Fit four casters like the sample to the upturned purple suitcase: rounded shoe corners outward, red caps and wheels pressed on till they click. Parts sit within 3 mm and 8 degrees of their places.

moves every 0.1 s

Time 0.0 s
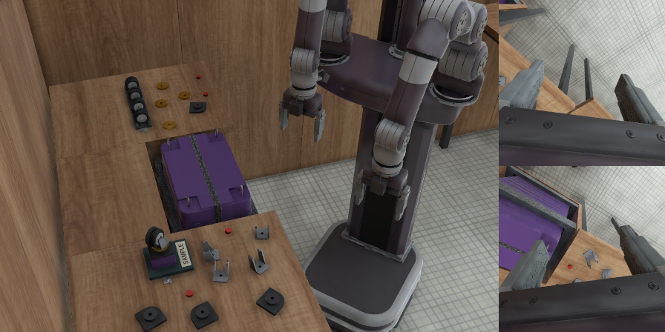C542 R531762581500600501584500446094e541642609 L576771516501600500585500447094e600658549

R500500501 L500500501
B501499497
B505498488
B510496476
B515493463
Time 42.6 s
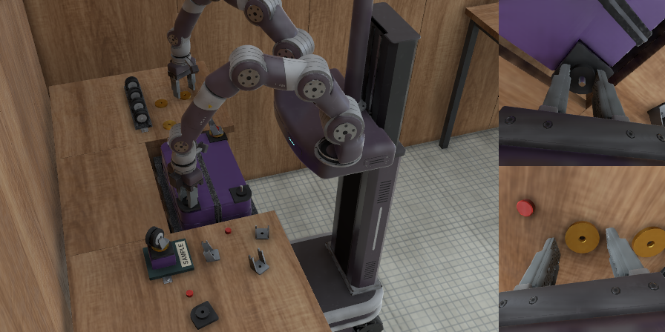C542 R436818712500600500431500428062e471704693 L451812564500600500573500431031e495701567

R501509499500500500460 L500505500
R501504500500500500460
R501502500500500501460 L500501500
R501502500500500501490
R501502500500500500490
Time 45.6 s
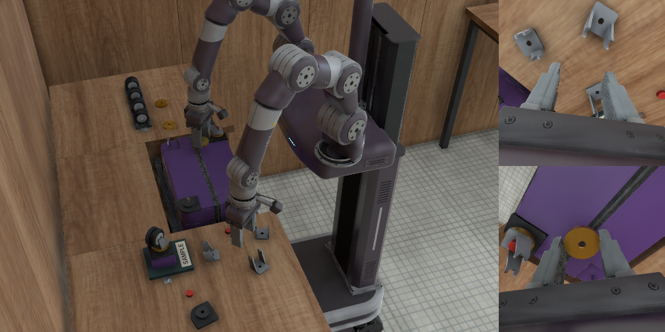C542 R458802622500600501460501408044e488684638 L492803522499600501450500414054e520686544

R531500452499494500500 L527504472499525499500
R533500453499494499500 L520505480499518499500
R535501454499494499500 L511504490499510499500
R536500455499494499500 L504501497
R535500457499495499500
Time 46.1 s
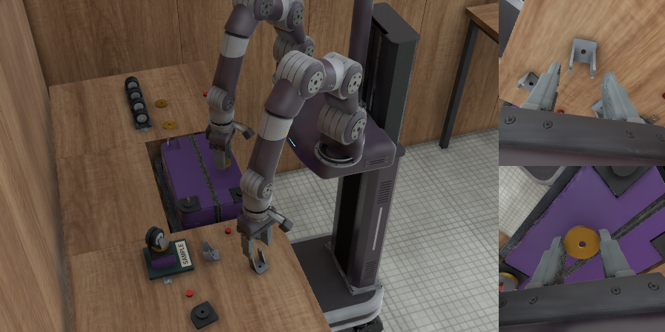C542 R477802595499600501471501404044e499685624 L500804513500600500427500431054e524687538

R533500461499495499500 L500500500
R527501469499496499500
R520500477499497500500
R511500488
R504500496499499499500
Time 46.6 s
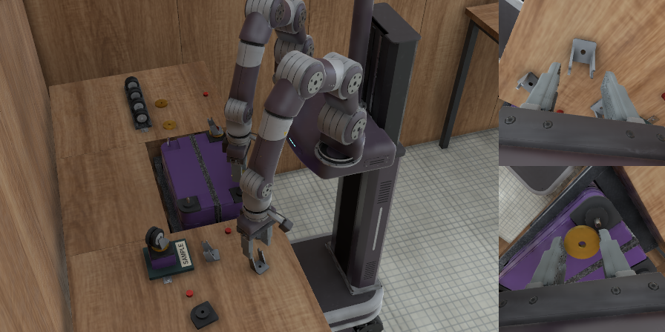C542 R488802583500600501477500403044e506686616 L500805513500600500427500431054e524687538

hold
hold
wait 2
R500500502
R499501502 L500500502
hold
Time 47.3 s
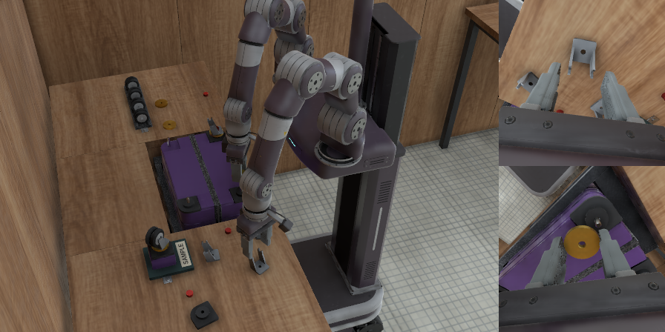C542 R488802583500600500477500403044e506687616 L500805513500600500428500431054e524687538

hold
hold
R503501492 L501508500
R505502484 L501517500
R505504484 L500520499
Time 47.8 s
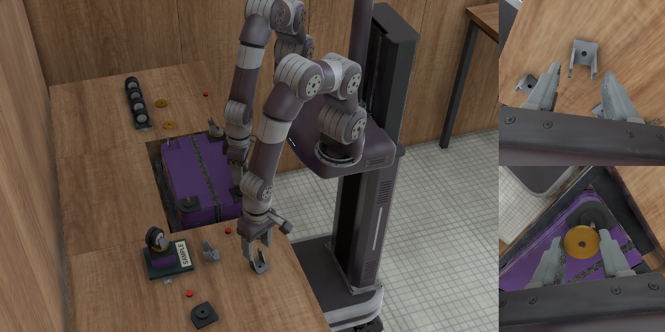C542 R488802581500600500477500403044e506688614 L501807513500600500428500431054e522689537

R504505488 L500519500
R502507494 L501514501
R501508499 L501508501500500501460
R501508501 L500503500500500501460
R501508501 L500502501500500500463
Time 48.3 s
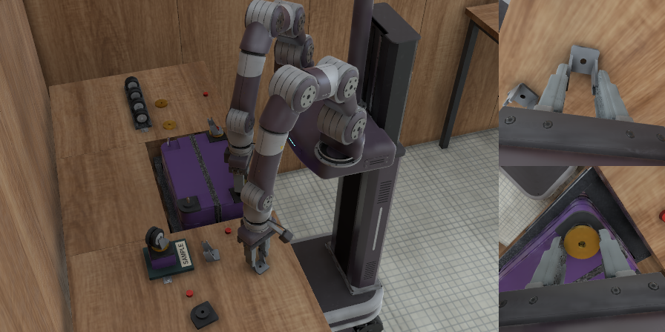C542 R489806576500600500477500403044e506691611 L500814513500600500428500431037e520693534

R500505500
hold
hold
hold
hold
R501505501
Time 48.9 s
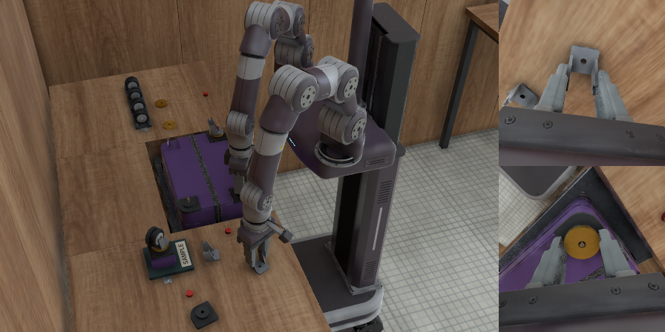C542 R489807576500600500477500403044e506692610 L500814513500600500428500431037e520693534

R501509501
R501509500
R501506500500500500512
hold
hold
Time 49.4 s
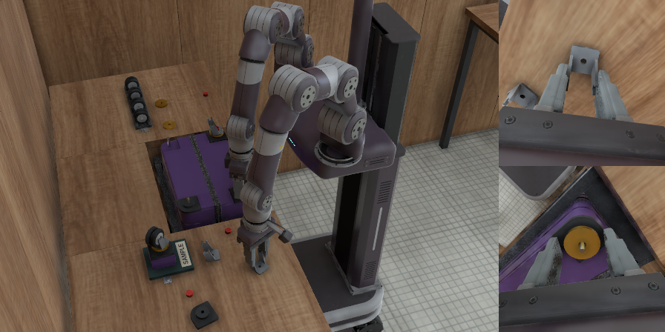C542 R489811576500600500477500403056e505694609 L500814513500600500428500431037e520693534

R500500501
L501501501
L501496501
R500499501 L500489502
R501495501 L499477507499495500500
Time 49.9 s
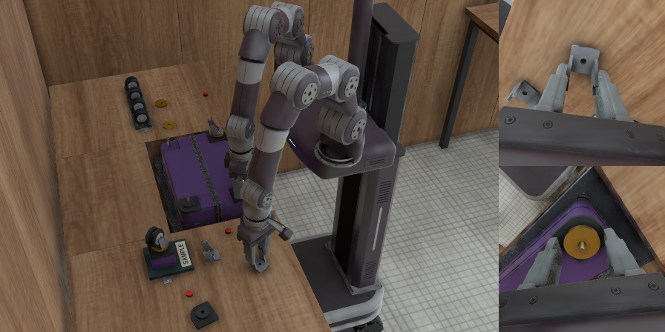C542 R489810576500600500477500403056e505694609 L500811514500600500428500430037e521692535

R501489501 L497469515500488500500
R501484501 L493468530501480500500
R498482503500500500506 L489473544501474500500
R490487514 L486481553501470500500
R481493528 L486489557501469500500
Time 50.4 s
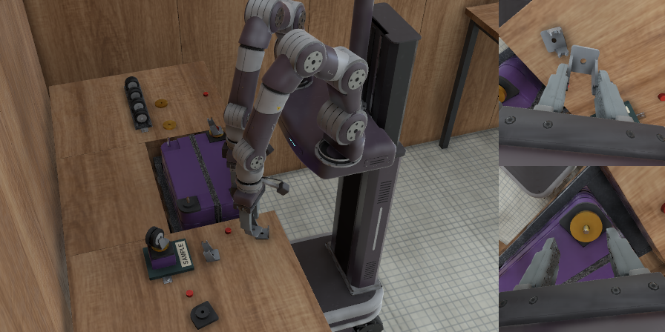C542 R488803579500600500477500403062e506689614 L496798530500600499459499409037e525681551

R474498539 L486494558501468500500
R470499545 L486497557502468500500
R468500548e479492524 L487499555502470501500e499502525
R467501549e479494524 L488500551502472501500e499503523
R467502549e479497525 L490500542502477501500e497503518
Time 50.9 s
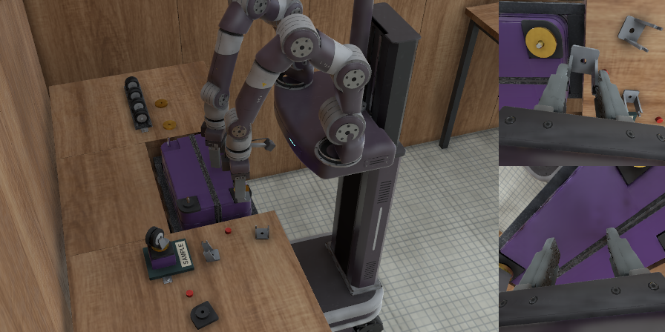C542 R470802604501600499477499403062e496685626 L488796561500600499518499402037e524679565

R467502548e480499525 L493501531502483500500e495502513
R467502548e480501525 L497501517501491500500e497501506
R467503549e480503526 Le499501502
R467504549e480505526 L501500501501499500500
R468505548e480507526
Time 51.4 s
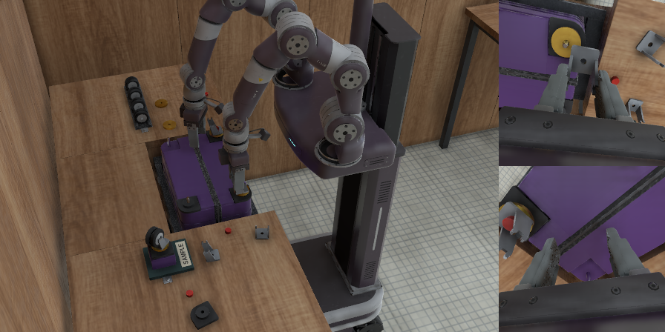C542 R455803627501600499477499403062e485685641 L487796567500600500529500404037e523680569

R468506548e480508526
R467506548e480510527
R467507548e481512527
R468508548e481514527
R470508546e482515526
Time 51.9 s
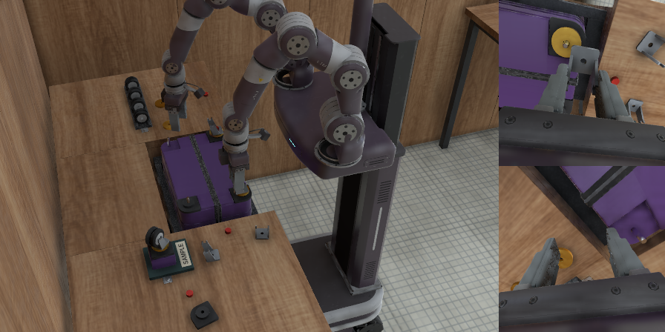C542 R436807655501600499477499403062e474691656 L486796567500600500529500404037e523680569

R471507542e484515523
R477507534e488513519
R484506525e491510513
R491503514e495506507
Re499502502
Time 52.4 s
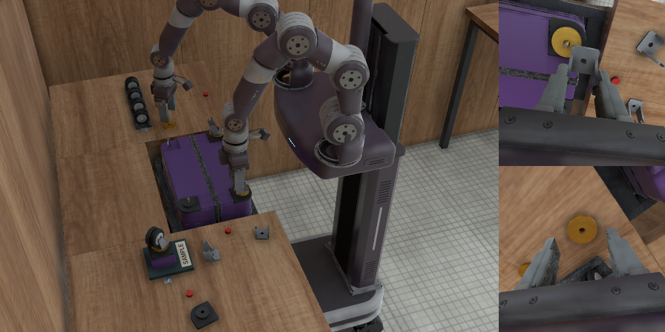C542 R427810668501600499477499403062e468697665 L486796567500600500529500404037e523680569

R500500500501500501500
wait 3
R501500500
hold
R501500499
R501500499
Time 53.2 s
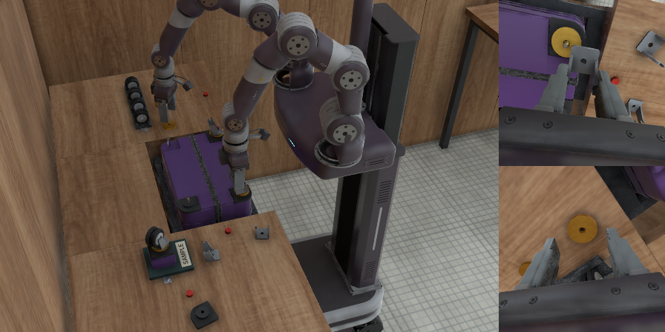C542 R427810668500600500477500403062e468697665 L486796567500600500529500404037e524680569

hold
hold
R501509500 L501502507
R500518500 L501504514
R500521500 L501505518
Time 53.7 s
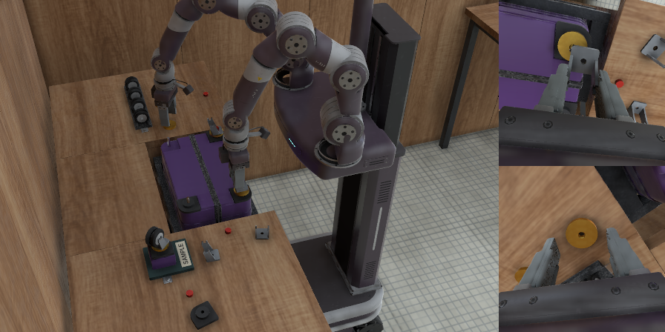C542 R427815668500600500477500403062e467699665 L487797571500600500529500404037e523680570

R501519500 L502506517500499500500
R501514500 L502507511
R501509500500500500460 L501508504
R500505500500500500460 L501509500
R500502500500500500460 L501508499
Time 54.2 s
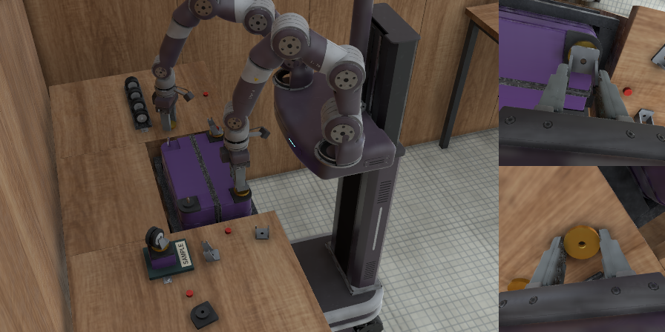C542 R427820668500600500477500403045e464704665 L487801574500600500530500405037e520683573

R500501500500500500490 L500505500
R500501500500500500490
R500501500500500500490
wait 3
R501496500 L501502500
R501489499 L501504500
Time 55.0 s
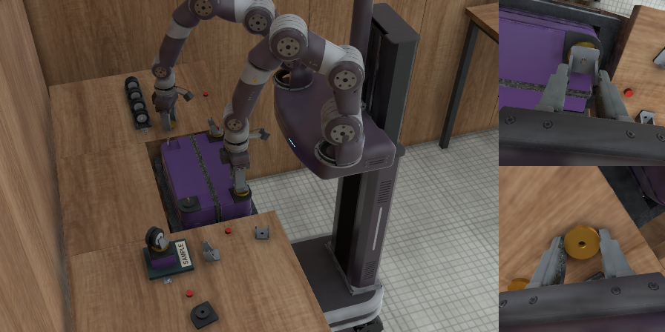C542 R427819668500600500477500403045e464704665 L487802574500600500530500405037e519683573

R502478493 L501504500
R504471485 L500503500500500500512
R507470471
R511475458500500500500
R512482451
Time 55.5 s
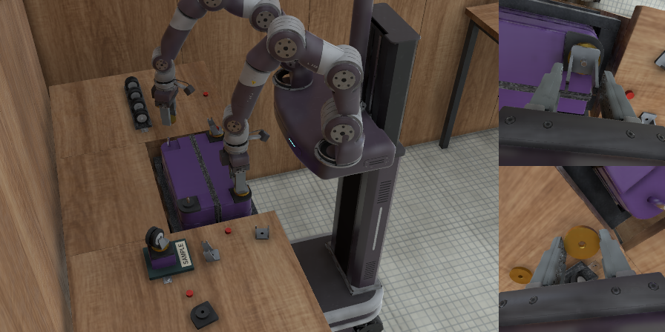C542 R429807659500600500477500403045e471693658 L487803575500600500530500405049e518684573

R512488449 L501499499
R513492447 L501494500
R513495447 L501488500
R513497446 L501482500
R513498446 L500480498500500500485
